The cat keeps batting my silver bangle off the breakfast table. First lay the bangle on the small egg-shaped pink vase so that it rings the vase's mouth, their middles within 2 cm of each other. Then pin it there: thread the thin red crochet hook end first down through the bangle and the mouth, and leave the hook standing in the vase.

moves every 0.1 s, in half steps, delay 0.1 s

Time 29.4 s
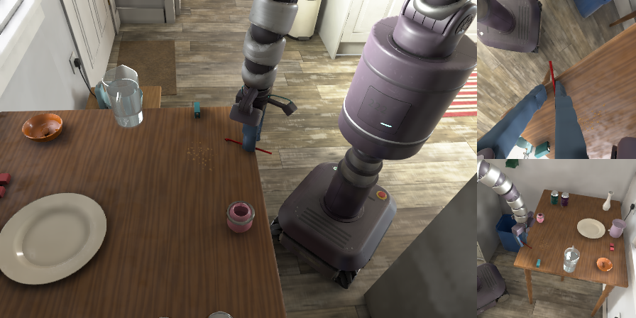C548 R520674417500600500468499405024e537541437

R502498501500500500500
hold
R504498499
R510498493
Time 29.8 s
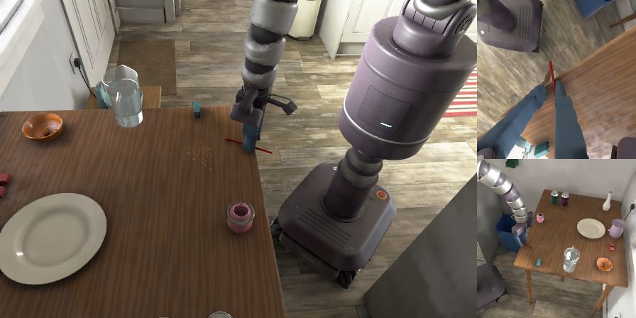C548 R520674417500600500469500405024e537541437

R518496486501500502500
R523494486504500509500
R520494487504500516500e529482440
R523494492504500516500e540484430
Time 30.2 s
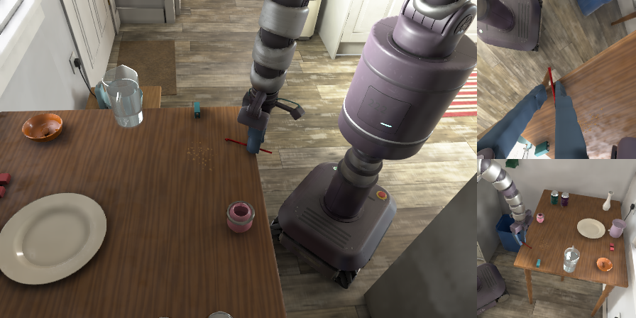C548 R524674415493600502469500405024e541538427

R524494490506500516500e553490415
R525494492506500516500
R526496491504500516500
R522496496506500516500
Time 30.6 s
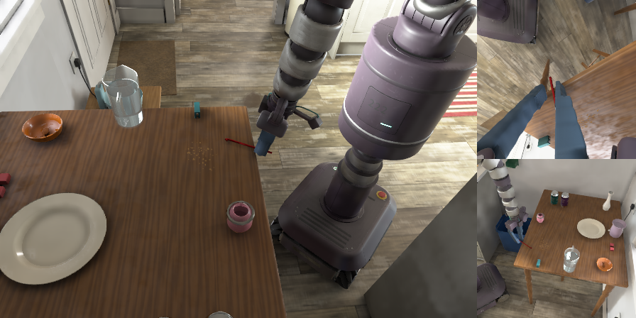C548 R529673413481598506469500405024e556538407

R519504499507500519500
R511508497506500522500
R504514499508500523500
R501518504509500526500
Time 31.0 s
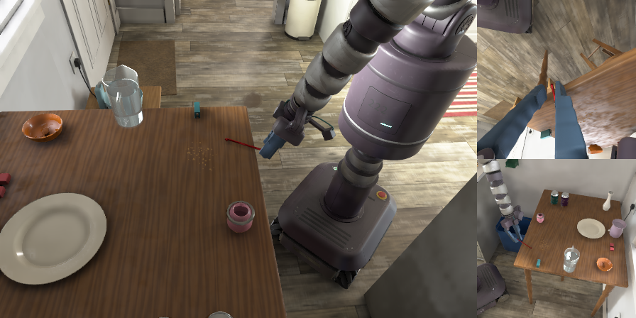C548 R531675413465593512468500405024e580549388

R498516499508500523500e599580451
R496508499505500518500e568558471
R500506500503500511500
hold
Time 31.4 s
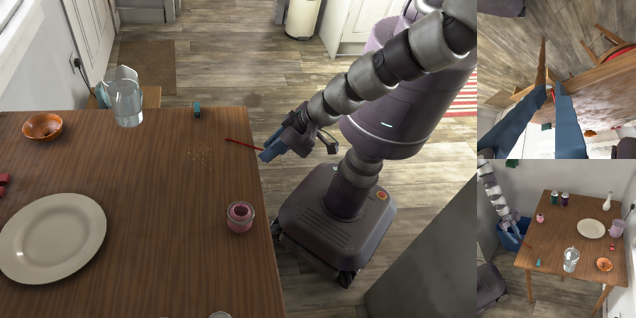C548 R530678413453587515468500405024e594560382

hold
hold
hold
R500498500500500500476
hold
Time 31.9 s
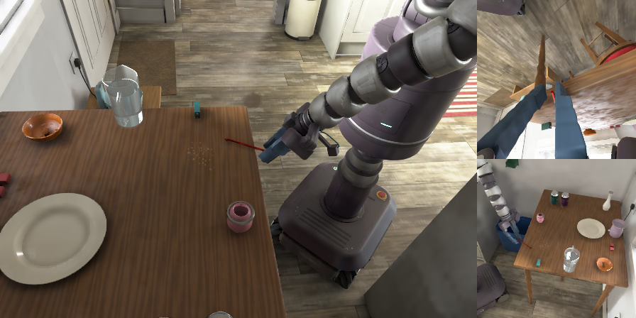C548 R530679413453587516468500405021e597562381

hold
R501496502
hold
hold
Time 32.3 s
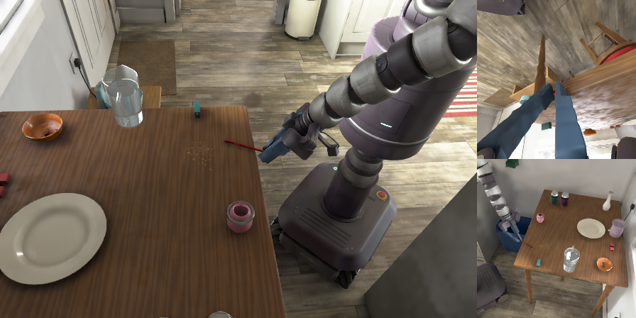C548 R530679413453587516468500405006e597562381

R500486500499500498500
R497466497497500495500
R491454493494502490500
R486454490492504485500
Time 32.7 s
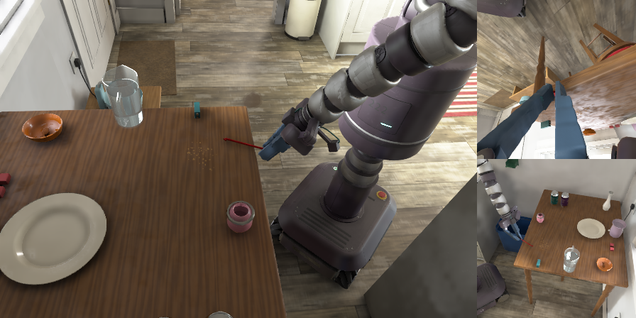C548 R530674412455588515469500405006e594557382

R482454484489506480500
R480458482489504480500
R481460480489504480500
R483460479488504482500
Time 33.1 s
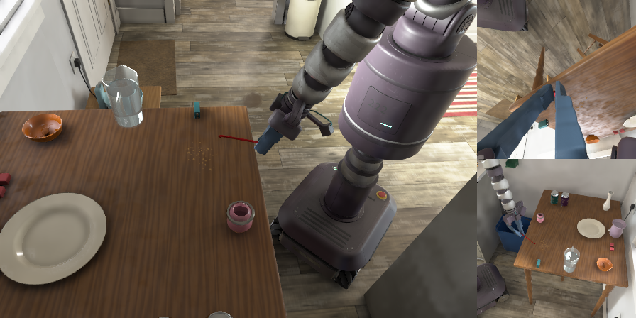C548 R525664408470595509464497407006e567532400

R485458473489504480500e421452588
R491460466488504478500e436464580
R492458456488506478500e446478566
R497456445486506475500e457486550
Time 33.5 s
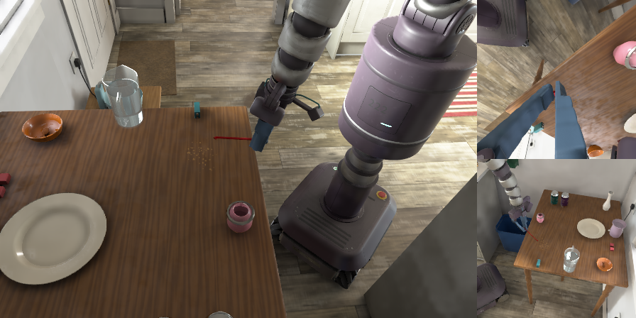C548 R522656401484599502461495408006e555525414

R496450432483506470500e457496534
R498448425482506468500e462506523
R501448423481506470500
R498448425483506470500
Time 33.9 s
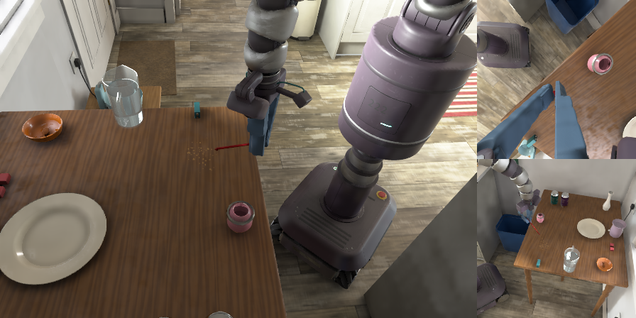C548 R522645385510599488455494411006e544524423

R496446424483506470500e473520463
R496442418481506470500e465518453
R497442416481506470500e459524453
R498442416482506468500e453536460
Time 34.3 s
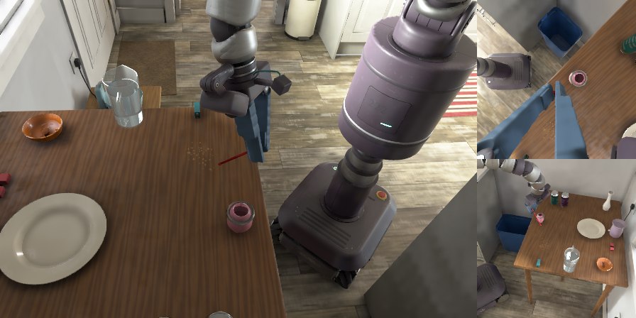C548 R520633369531592476449495414006e537528415

R499442415480506467500e447550468
R500448419480506467500e447566481
R500454425480508467500e444582493
R504468441480506469500e445592503
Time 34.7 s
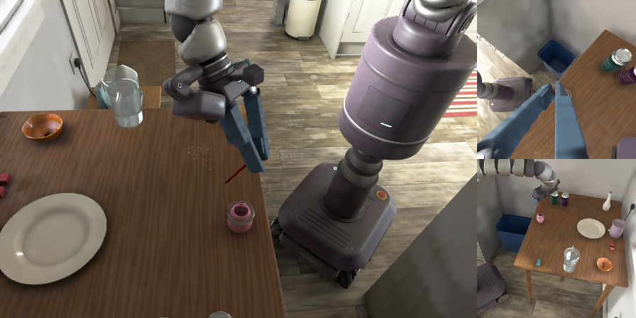C548 R519623354547581466444497417006e529536410

R507492458481506470500e448604515
R509512474484504475500e457600521
R510520486489504480500e469582520
R508514492493504488500
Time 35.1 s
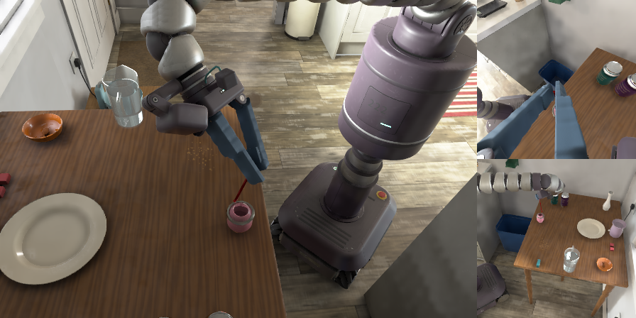C548 R519622347560567456441499419006e519554413

hold
hold
R506496500500500500500
hold
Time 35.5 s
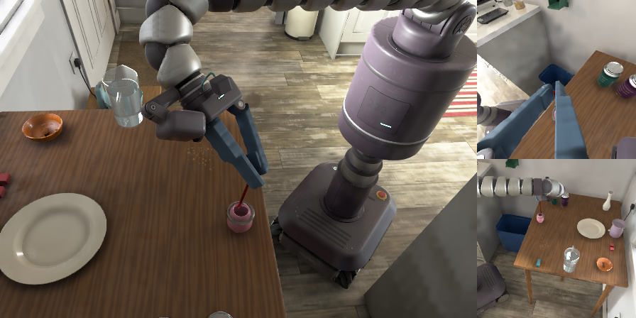C548 R520624346562563453440500420006e517560414

hold
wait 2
R506498500
hold
hold
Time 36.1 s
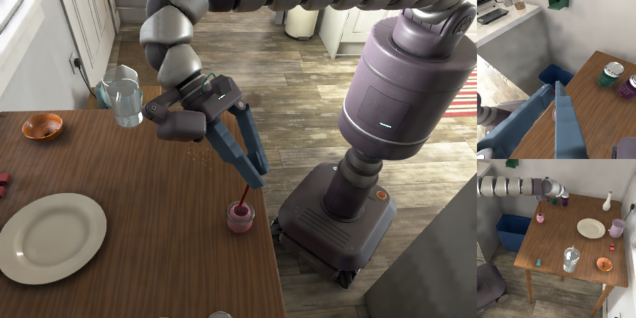C548 R520624346562563453440500420006e517559414

hold
R505504504
R508516508e496498505
R504530509e490512512
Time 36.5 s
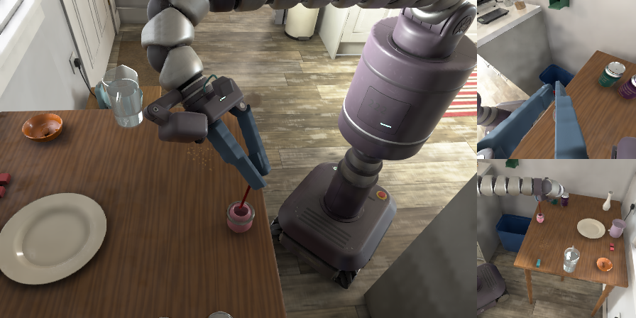C548 R521626347562563453440500420006e517559415

R500542506
R501550504
R499546504
R499540504
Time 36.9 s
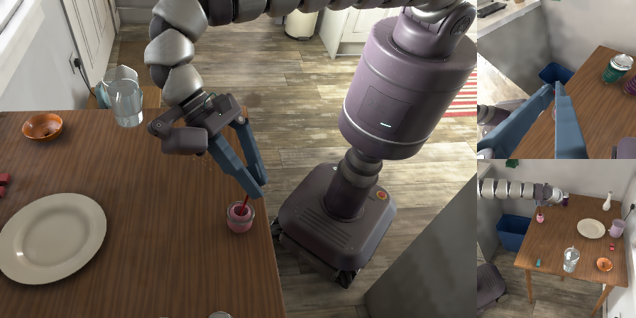C548 R520635348563563453440500420006e516564415

R499536502
R499526502
R499516502
hold
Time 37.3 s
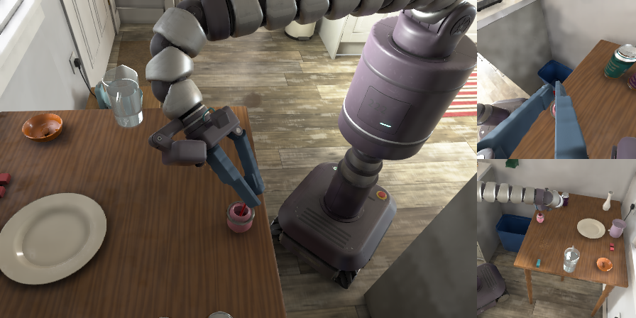C548 R520643348562563453440500420006e515572416

R502498501
hold
hold
hold
hold
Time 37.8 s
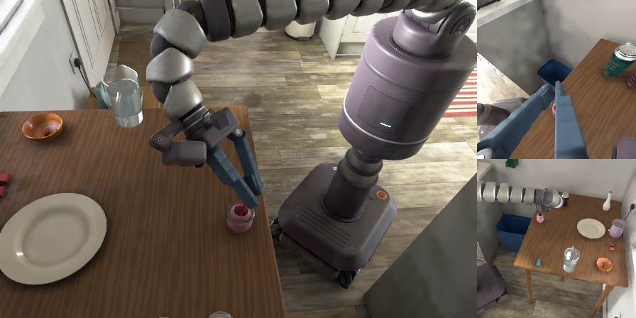C548 R520643348562563453440500420006e515572416

R502496501
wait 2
R502496501500500500540
R502496501500500500540
R502496501500500500540
R504496499500500500540
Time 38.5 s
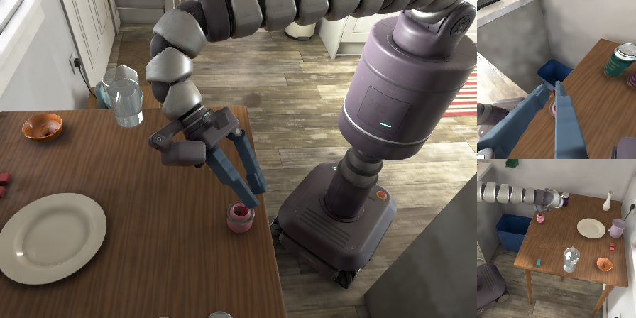C548 R519643348562563453440500420037e515572416

R504498499500500500523
hold
R502492501
R501474498499500502500
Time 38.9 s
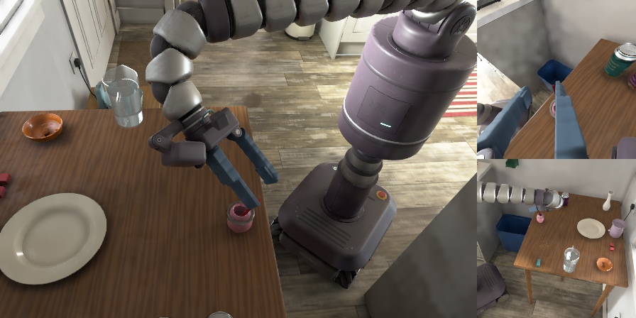C548 R520643348562563453440500420060e515572416

R499452496501500502500
R495430495506500508500
R495418495512498516500
R497414495514498518500
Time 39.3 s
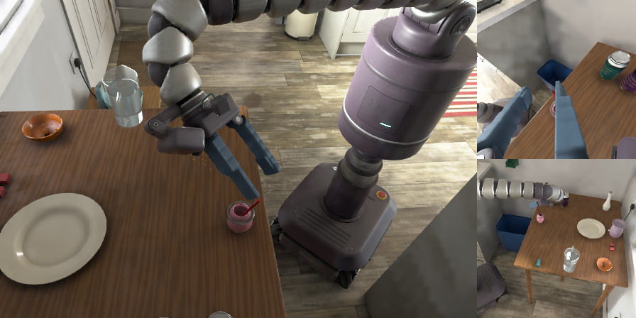C548 R518629347558569456440500420060e517558413

R497422495514500516500
R497442495511500511500
R499462496506500508500
R502484501
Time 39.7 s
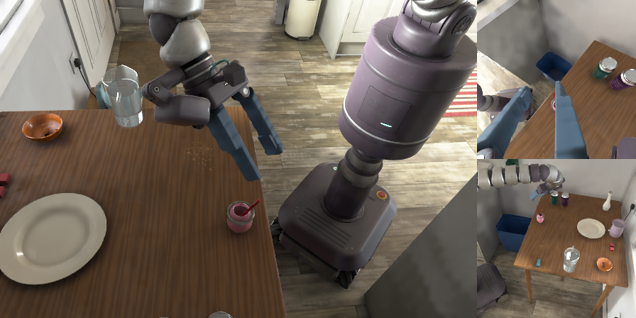C548 R517617346550578462440500420060e522544410

R504492501
hold
hold
hold
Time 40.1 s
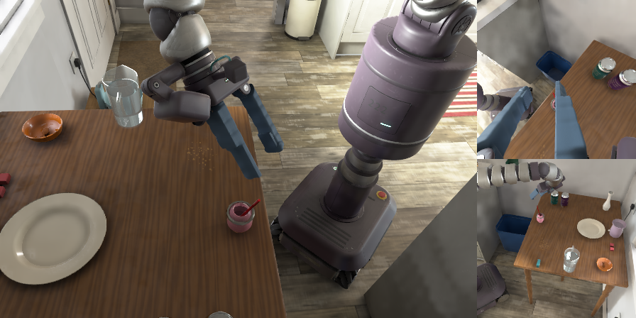C548 R517616346550578462440500420060e522544410

hold
hold
hold
hold
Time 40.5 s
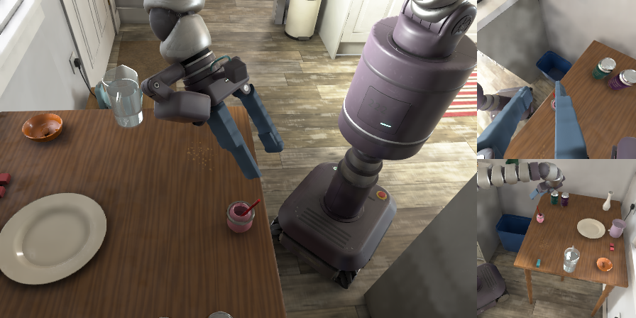C548 R517616346550577462440500420060e522544410

hold
hold
hold
hold
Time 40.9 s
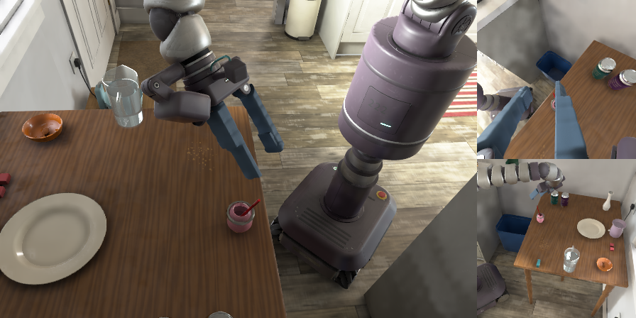C548 R517616346550577462440500420060e522544410

done
